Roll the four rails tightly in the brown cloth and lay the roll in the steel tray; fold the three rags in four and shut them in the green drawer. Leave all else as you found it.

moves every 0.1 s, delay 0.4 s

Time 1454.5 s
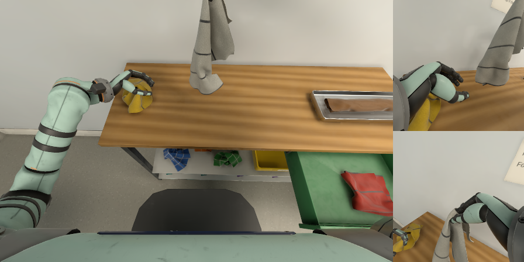C561 R507537351437578505490486599000t512535606i518542606m504543606e601526291 L461591335583555504497511401024t512479605i518442605m504442605e393604251 E500555

hold
hold
hold
hold
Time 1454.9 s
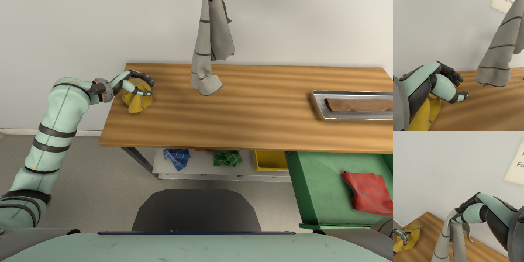C561 R507537351437578505490486599000t512535606i518542606m504543606e601526291 L461591335583555504497511401024t512479605i518442605m504442605e393604251 E500555

hold
hold
hold
hold
hold
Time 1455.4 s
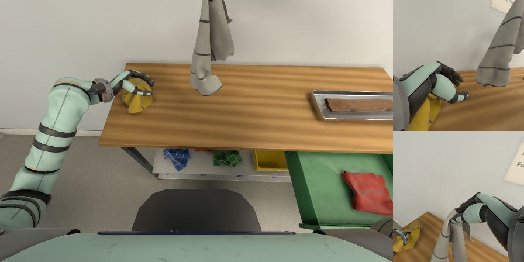C561 R507537351437578505490486599000t512535606i518542606m504543606e601526291 L461591335583555504497511401024t512479605i518442605m504442605e393604251 E500555

hold
R500495499501494499500 L503499501499501498500
R500492499502488498500 L506500504499502496500
R500491499503487499500 L508500505498502495500
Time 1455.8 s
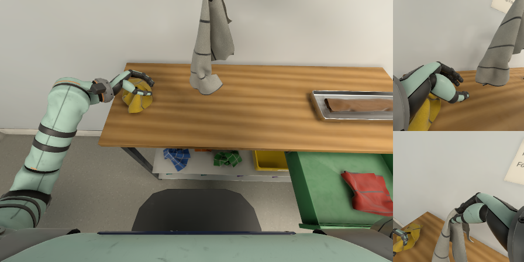C561 R507537351437578505490486599000t512535606i518542606m504543606e601526291 L461591335583555504497511401024t512479605i518442605m504442605e393604251 E500555

R500491499503487499500 L508500504498502496500
R499491498502487498500 L507500504498502496500
R499490498502487499500 L506500504498502496500t500499500i500501500m500501500
R499490498502487499500 L506499504498502495500
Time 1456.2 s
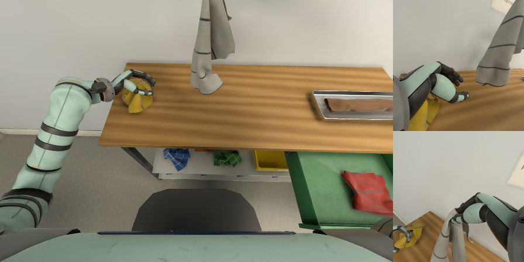C561 R507536351438579500481485597000t512535606i518542606m504543606e600526291 L462592336585553502496510401024t512479605i518442605m504442605e394604253 E500555

R499491498502487499500 L507499505498502495500
R499491499502487499500 L507500505498502496500
R499491499502487499500 L507501504499502496500e510504506
R499491499502488499500 L507500504499501496500e511505506
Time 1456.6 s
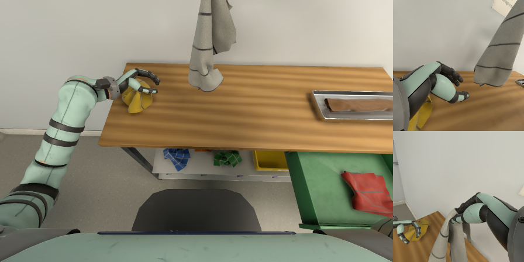C561 R507532351441580490460482590000t512535606i518542605m504543606e597529294 L466592339589546497493507400024t512479605i518443605m504442605e397605256 E500555

R499491498503488498500 L507499504498501496500
R499491498503487498500 L507500504498502496500
R499490498502487499500 L507500504498502495500
R499490498502487499500 L507500505498502495500
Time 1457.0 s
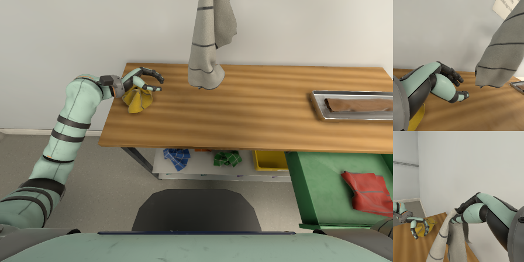C561 R507528350446582481442480579000t512535606i518542605m504543606e593530297 L469593341591540493490505401022t512478605i518443605m504443605e400606258 E500555

R499491498502488499500 L506500504498502496500
R499494498501493499500 L504499502
R500497499
hold
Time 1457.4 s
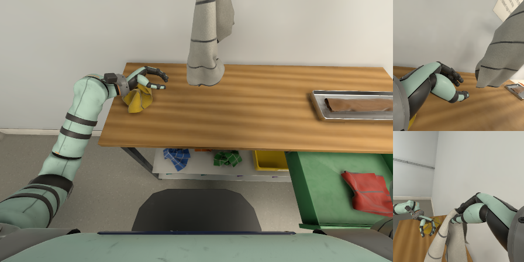C561 R506525350451583475429479568000t512535606i518542605m504543606e588530299 L472593343593534490488502401022t512478605i518443605m504443605e403606260 E500555

hold
hold
hold
hold
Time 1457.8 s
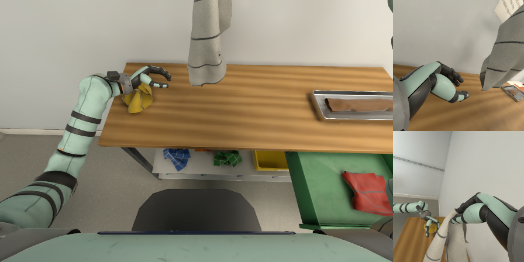C562 R506523350455585471422479559000t512535606i518542605m504543606e584528300 L473593344594530487486501401022t512478605i518443605m504443605e404607261 E500555

hold
hold
hold
hold
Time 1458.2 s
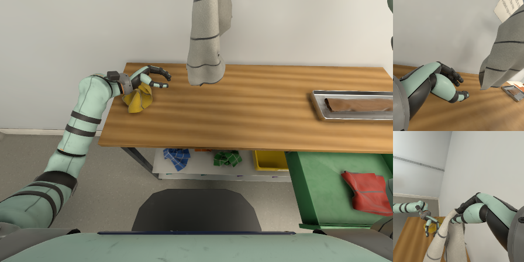C562 R506523350455585471422479559000t512535606i518542605m504543606e584528301 L473593344594531487487501401022t512478605i518443605m504443605e404607262 E500555

hold
hold
hold
hold
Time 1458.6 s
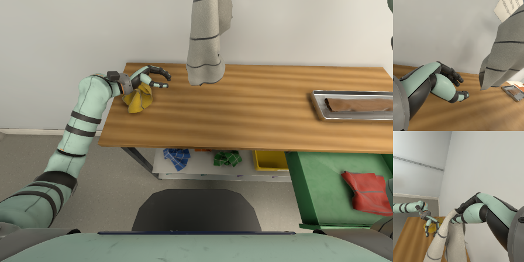C562 R506523350455585471422479559000t512535606i518542605m504543606e584528301 L473593344594531487487501401022t512478605i518443605m504443605e404607262 E500555

hold
hold
hold
hold
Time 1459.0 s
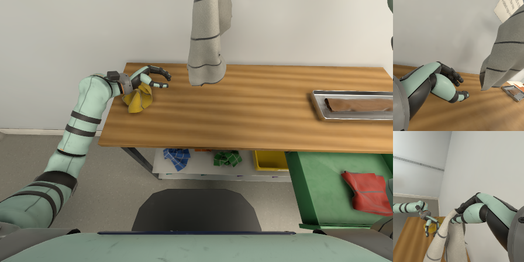C562 R506523350455585471422479559000t512535606i518542605m504543606e584528300 L473593344594531487487501401022t512478605i518443605m504443605e404607262 E500555

hold
hold
hold
L507498498500501498500t500499500i500501500
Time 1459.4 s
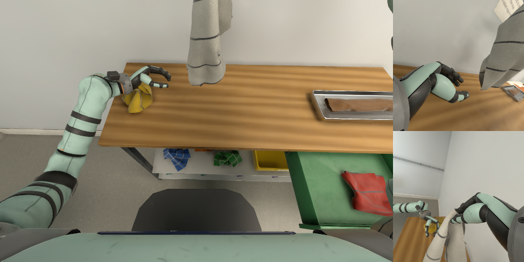C562 R506523350455585471422479559000t512535606i518542605m504543606e584528301 L473593344594531487487501401022t512478605i518443605m504443605e404607262 E500555

L513497498500501496500t500498500i500502500m500502500
L516497498499501496500t501495499i500503499m500502499
L516497498499502495500t500498500i500502500m500502500
L516497498499502495500t500497499i500502499
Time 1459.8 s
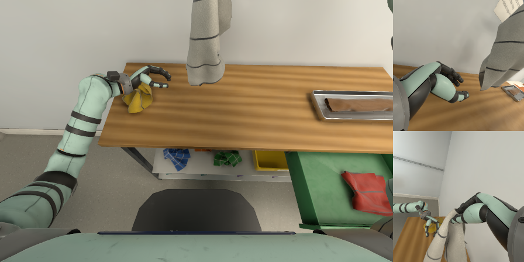C562 R506523350455585471422479559000t512535606i518542605m504543606e584528301 L474593344594530487486501401022t512478605i518443605m504443605e404607262 E500555

L516497498499502496500t500493498i500505499m500502499
L515497497500502496500t500501500i500499500m499500500
L515497497500501496500t500497500i500502500m500502500
L513498497t501492498i500505499m500503499
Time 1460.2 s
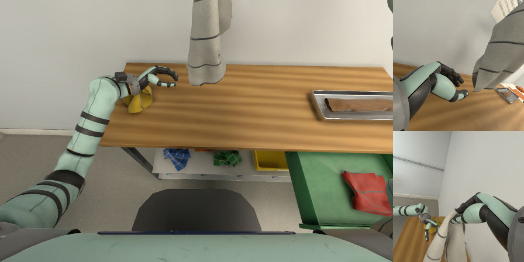C562 R506523350455585471422479559000t512535606i518542605m504543606e584528301 L480592343596523484484501401017t513475604i518446605m504445605e408608262 E500555

L510499497500500499500t500501501i500500501m500501501
L509499497t500499500i500501500m500501500
L509500498t499506502i500497501m500499501
L509500498e509502501
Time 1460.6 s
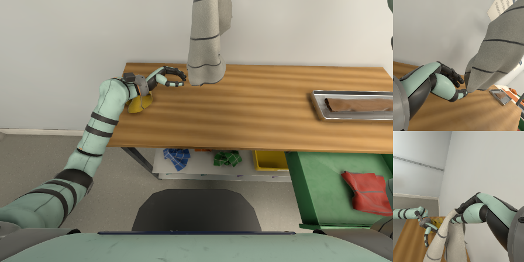C562 R506523350455585471422479559000t512535606i518542605m504543606e584528300 L487591343597518482482501402012t513472604i518448605m503446605e413610263 E500555

L509499497e509502501
L509499497
L508499497
L505499498
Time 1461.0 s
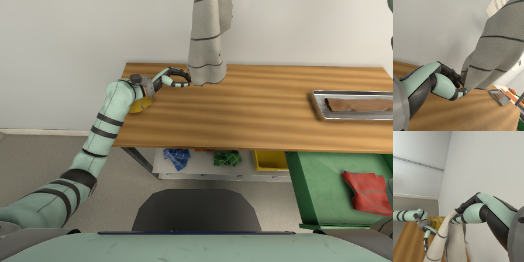C561 R506523350455585471422479559000t512535606i518542605m504543606e584528300 L492592342597517482482501402012t513472604i518448605m503447605e417611264 E500555

hold
hold
hold
hold
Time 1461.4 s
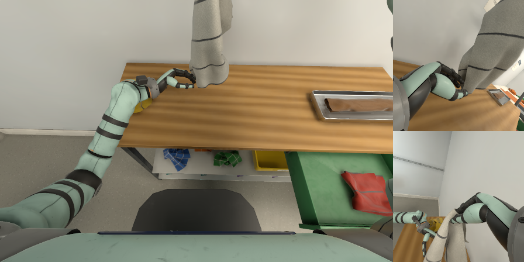C561 R506524350455584471422479559000t512535606i518542605m504543606e584529301 L495592341597517482482501402014t512474605i518448605m503447605e418612264 E500555

hold
hold
L496498500
L492498501
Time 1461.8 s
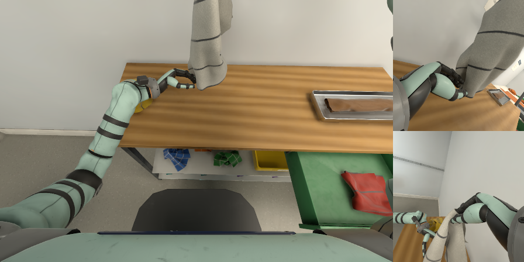C561 R506524350455585471422479559000t512535606i518542605m504543606e584528301 L495592341597517482482501402014t512474605i518448605m503447605e419612264 E500555

L491498501
L490498501
L490498501
L492497501
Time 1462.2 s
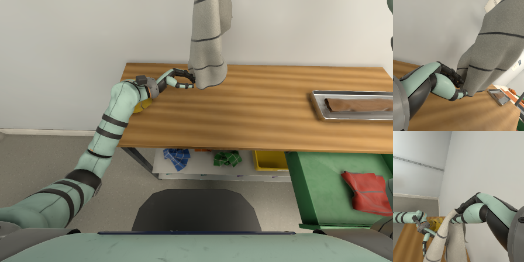C561 R506523350455584471422479559000t512535606i518542605m504543606e584528301 L494592342597517482482501402014t512474605i518448605m503447605e418611264 E500555

L496498502
L500499502
L501498501
L501498500
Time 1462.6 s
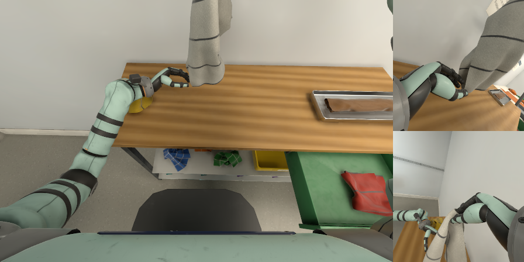C561 R506524350455585471422479559000t512535606i518542605m504543606e584529301 L490592343597517482482501402014t512474605i518448605m503447605e416611264 E500555

hold
hold
hold
hold
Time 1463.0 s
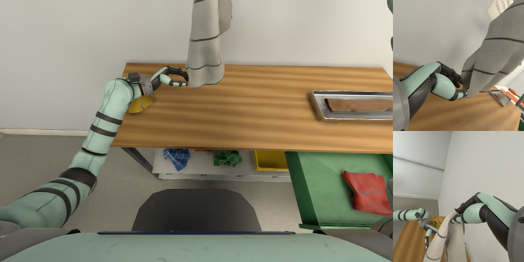C561 R506524350455584471422479559000t512535606i518542605m504543606e584528300 L489592344597517482482501402014t512474605i518448605m503447605e415610264 E500555

hold
hold
hold
hold
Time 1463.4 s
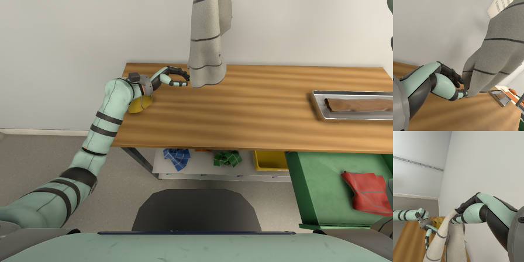C561 R506523350455585471422479559000t512535606i518542605m504543606e584528301 L489592344597517482482501402014t512474605i518448605m503447605e415610264 E500555

hold
hold
hold
hold
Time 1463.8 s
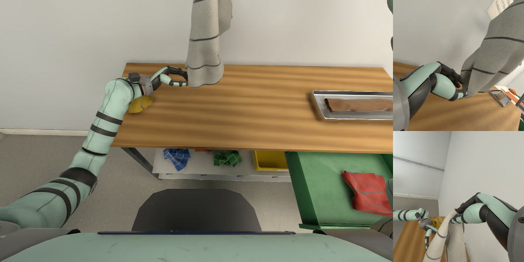C561 R506523350455585471422479559000t512535606i518542605m504543606e584528301 L489592344597517482482501402014t512474605i518448605m503447605e415610264 E500555

hold
hold
hold
L501498496
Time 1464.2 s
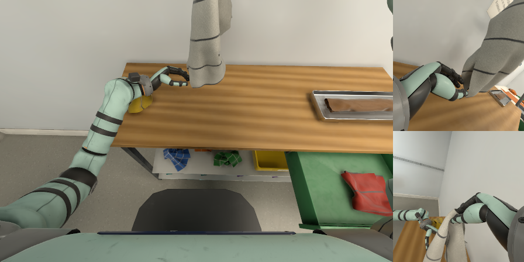C561 R506524350455585471422479559000t512535606i518542605m504543606e584528301 L489592344597517482482501402014t512474605i518448605m503447605e415610264 E500555

L502498494t500502500i500498500m500499500
L503498494
L504498494
L506498495
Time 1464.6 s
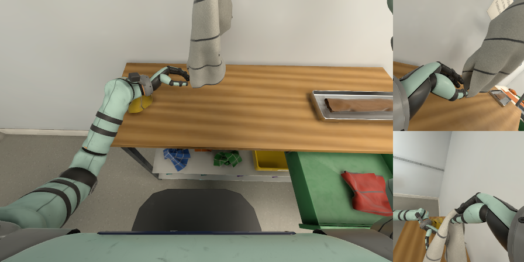C561 R506524350455585471422479559000t512535606i518542605m504543606e584528301 L489592344597517482482501402014t512474605i518448605m503447605e415610264 E500555

L508498496
L509499497
L510499498
L510499498
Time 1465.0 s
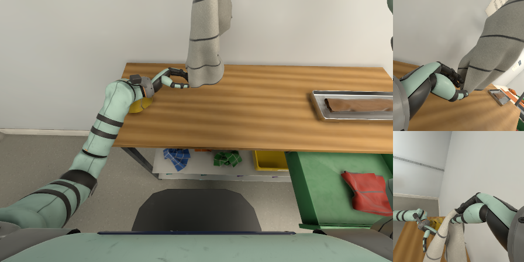C561 R506523350455585471422479559000t512535606i518542605m504543606e584528301 L491592341597517482482501402017t512475605i518446605m503446605e415611263 E500555

L509499498
L505498498
hold
hold
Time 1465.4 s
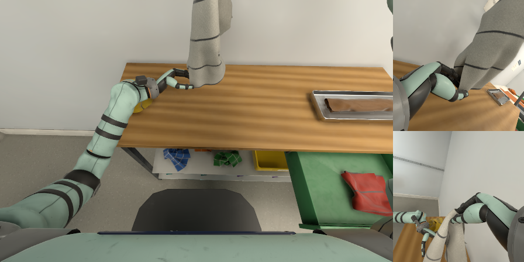C561 R506524350455585471422479559000t512535606i518542605m504543606e584528301 L495592341597517482482501402017t512476605i518446605m503446605e417611263 E500555

hold
hold
hold
hold
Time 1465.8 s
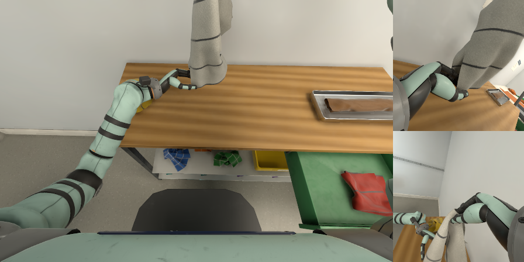C561 R506523350455585471422479559000t512535606i518542605m504543606e584528301 L497592340597517482482501402017t512476605i518446605m503446605e419612264 E500555

Lt500497500i500501500m500502500
L500498499t500493500i500505500m500506500
hold
Lt500494500i500505500m500506500
Lt500494500i500505500m500506500
Lt500494500i500505500m500506500
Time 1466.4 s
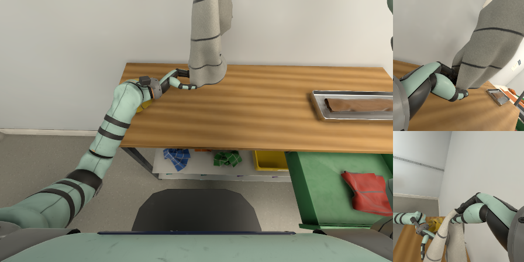C561 R506524350455585471422479559000t512535606i518542605m504543606e584528301 L497592340597517482482501402015t512474605i518446605m503447606e419612264 E500555

Lt500494500i500506500m500506500
Lt500493499i500506499m500507499
Li500508499
Lt501494498i499504499m501504498
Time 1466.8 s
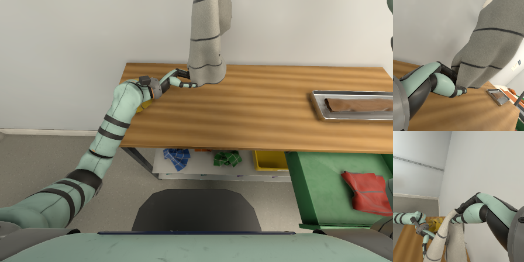C561 R506524350455584471422479559000t512535606i518542605m504543606e584528301 L497592340597517482482501402001t512467605i518453606m503455606e419612264 E500555

Lt501484496i499509497m501508497
Lt502476492i498514495m501510495
Lt503472489i498516493m501512494
Lt503472489
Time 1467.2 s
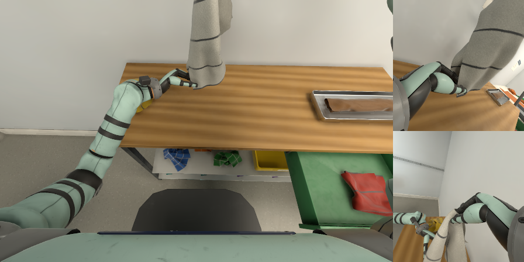C561 R506524350455585471422479559000t512535606i518542605m504543606e584528301 L497592340597517482482501402000t512468606i519455606m503457607e419612264 E500555

hold
Li497516493
hold
hold
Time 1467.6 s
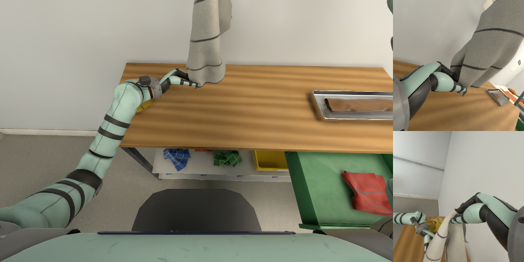C561 R506524350455585471422479559000t512535606i518542605m504543606e584528301 L497592340597517482482501402000t513465606i519457606m503461606e419612264 E500555

hold
R504502498499503500500 L495490500501499503500e498496505
R507506498498507500500 L490481502502498506500
R509507498498508501500 L488478503503498508500
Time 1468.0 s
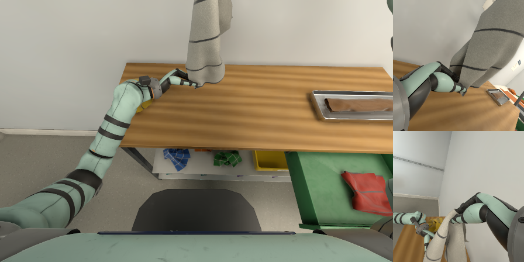C561 R506524350455585471422479559000t512535606i518542605m504543606e584528301 L497592340597517482482501402000t513465606i520457606m503462606e419612264 E500555

R510507499498508501500 L488479502503498508500
R509507499498508500500 L488479502503497507500
R509507499498508500500 L488479503503497507500
R509507499498507501500 L488478503503498508500
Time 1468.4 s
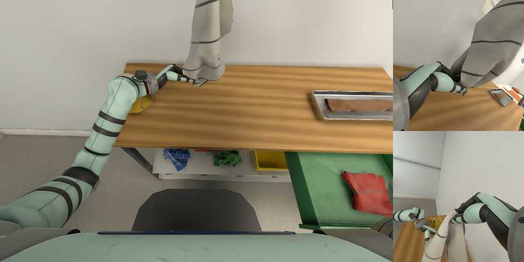C561 R508526350453584472426480565000t512535606i518542605m504543606e587529299 L494587342596523484483502401000t513465606i520457606m503462605e417610266 E500555

R509508498497507501500 L488478502503498508500
R510511498497509502500 L491476502503497508500
R512515498497509503500e518506489 L494473503503497509500e493480519
R514517498497509503500 L495472504503498510500e494476521
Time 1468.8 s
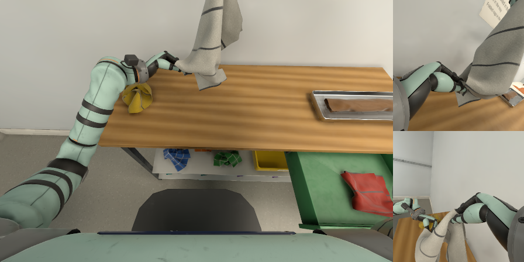C561 R512529350449583476435481574000t512535606i518542605m504543606e593532297 L489579343593535489487505401000t513465606i520457606m503462605e410604271 E500555

R514517498497509503500 L495472504503498510500e493473521
R513517498497509504500 L495472503503497510500e494471520
R513517498496510504500 L495472503502497510500e495470519
R513517498496510503500 L495472503502497510500e496469518
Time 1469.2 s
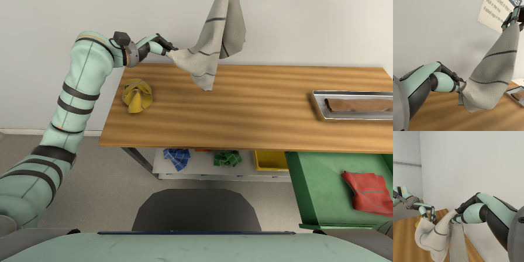C561 R517535350443580479446483582000t512535606i518542605m504543606e601534292 L485569345588547495490508401000t513465606i520457606m503462605e405596277 E500555

R512518498497509503500 L495472503503498510500e497469517
R507518498497508505500 L498472502503498510500e500468516
R502518498496506506500 L502472501502498509500e503467516
R500518498496506506500 L503472501501497509500e505467515
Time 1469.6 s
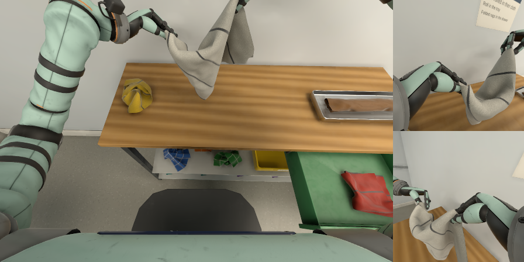C561 R522544350436575484460485590000t512535606i518542605m504543606e608537286 L482558348580561500493510401000t513465606i520457606m503462605e402583286 E500555

R499519499496506506500 L504473501501497509500
R499519499496506506500 L504472501502498509500
R498519498496506507500 L503472500502498509500
R498519498496506507500 L503472500502498509500
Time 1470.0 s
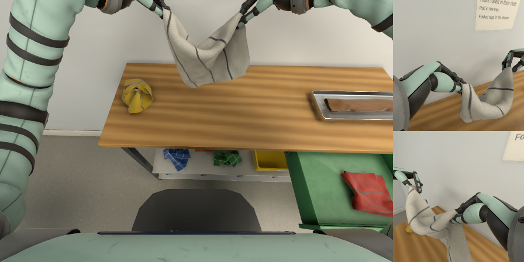C561 R525553350428568488473488595000t512535606i518542605m504542606e614542281 L482545349568573505495512401000t513465606i520457606m503462605e402565295 E500555

R499517498496505506500 L503474500502498508500
R499510499498503504500 L502483500501498505500
L500493499
hold
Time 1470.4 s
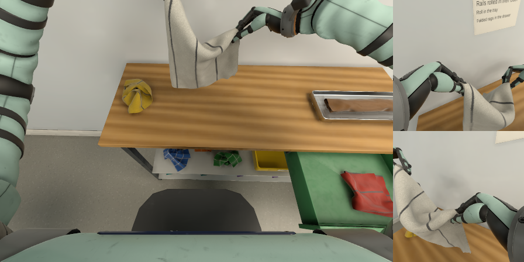C561 R524561350421561491482491598000t512535606i518542605m504542606e615545279 L483535350559580509496514401000t513465606i520457606m503462605e404554299 E500555

R499498498
hold
hold
hold
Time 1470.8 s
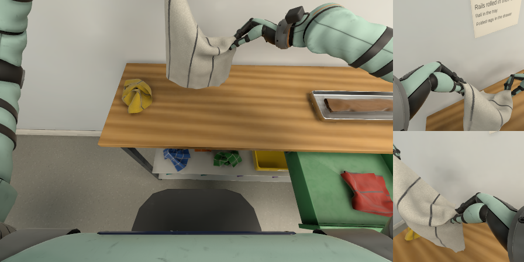C561 R524565350418557492486493599000t512535606i518542605m504542606e616548278 L484530351553584511497515401000t513465606i520457606m503462605e406545301 E500555

hold
R495506499499501503500
R491515499497502507500
R489518499497503508500
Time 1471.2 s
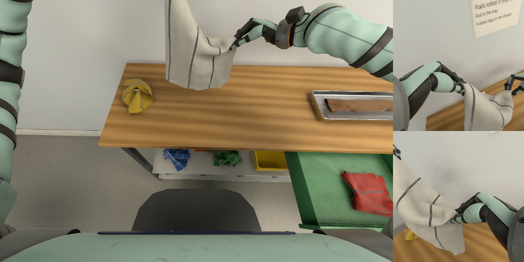C561 R524565350418557492486493599000t512535606i518542605m504542606e616548278 L484530351554584511497515401000t513465606i520457606m503462605e407545301 E500555

R489518500497502508500
R489518499497502508500
R490518499497502508500
R490518499497502508500
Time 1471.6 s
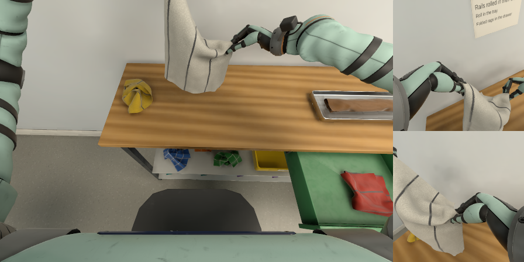C561 R521570350414550493489495599000t512536606i518542605m504542606e615553279 L484530351554584511497515401000t513465606i520457606m503462605e407545301 E500555

R490517499497502508500i497484493
R493511498t502517493i498490495m500495496
R497504498500501502500t501509497i499495498m499497498
R498501498t500496499i499505500m499505499
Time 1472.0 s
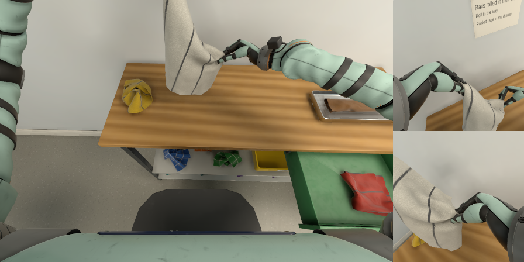C561 R517578350409540493491498600000t512536606i518542605m504542606e613559280 L484530351554584511497515401000t513465606i520457606m503462605e407545301 E500555

R500501499t501500499i500502500m500500499
R507502499t501495499i499506500m500505499
R514503497t501498499i499502500m500502500
R516504496t501492499i499507499m500507500
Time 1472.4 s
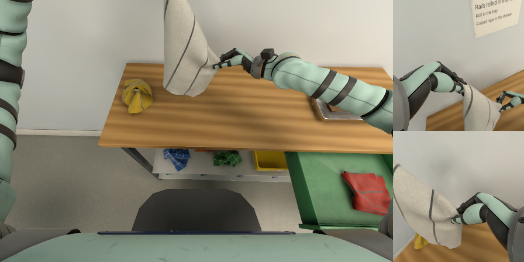C561 R514582350406534493493500600000t512535605i518543606m503544606e611565280 L484530351554584511497515401000t513465606i520457606m503462605e407545301 E500555

R517504497t500497500i500502500m500502500
R517504497t500493500i501506500m500507500
R517504497t500497500i501503500m500503500
R517504497t500494500i500506500m500506500
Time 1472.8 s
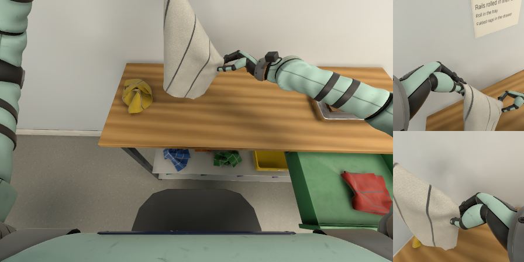C561 R519584350406534494493500600002t513532604i517547606m503547605e613565278 L484530351554584511497515401000t513465606i520457606m503462605e407545300 E500555

R516504498m500504500
R509502498
hold
hold
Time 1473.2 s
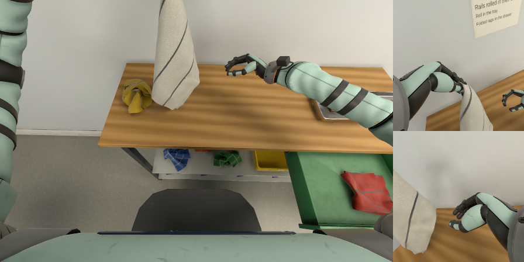C561 R526587349406534494493500600014t513526604i518553605m503553605e616569272 L484530351554584511497515401000t513465606i520457606m503462605e406545301 E500555

hold
hold
R500498499
hold
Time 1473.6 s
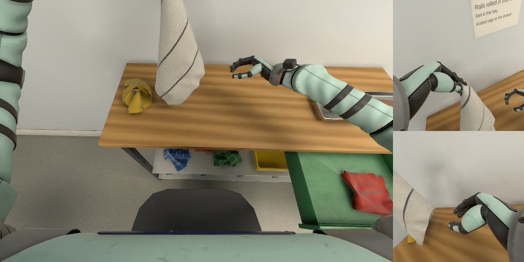C561 R530588349406534494493500600021t513522604i517557605m503556605e617572269 L484530351554584511497515401000t513465606i520457606m503462605e406545301 E500555

hold
hold
hold
hold
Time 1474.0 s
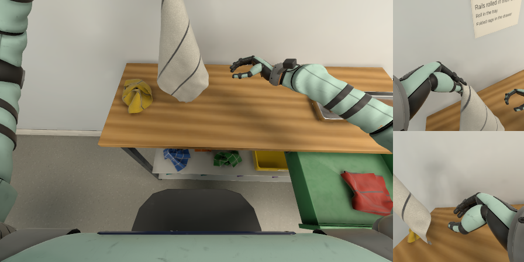C561 R530588349406534494493500600021t513522604i517557605m503556605e617572269 L484530351554584511497515401000t513465606i520457606m503462605e406545301 E500555

hold
hold
hold
hold
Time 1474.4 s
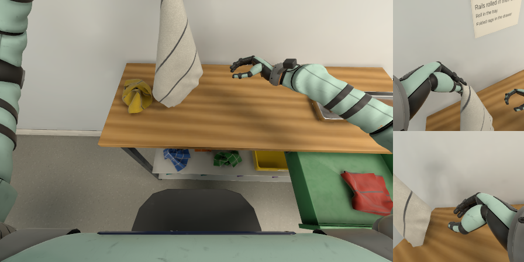C561 R530588349406534494493500600021t513522604i517557605m503556605e617572269 L484530351554584511497515401000t513465606i520457606m503462605e407545301 E500555

hold
hold
hold
hold
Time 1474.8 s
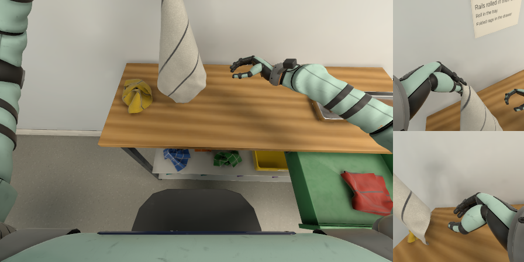C561 R530588349406534494493500600021t513522604i517557605m503556605e617572269 L484530351554584511497515401000t513465606i520457606m503462605e406545301 E500555

hold
hold
hold
hold
